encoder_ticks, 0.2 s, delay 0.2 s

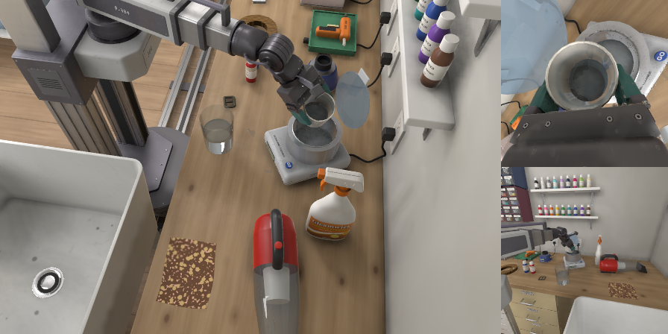R joints 19 49 49 7 -53 -163, 631 -184 170, 60 -11 -79, -52 -80 -29, 77. Torso joints 625. Camera 574 -878 944, -8 53 -84, 99 16 0
2266,49,49,2126,1447,192,77,625

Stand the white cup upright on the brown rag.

2227,39,39,1927,1550,248,72,625
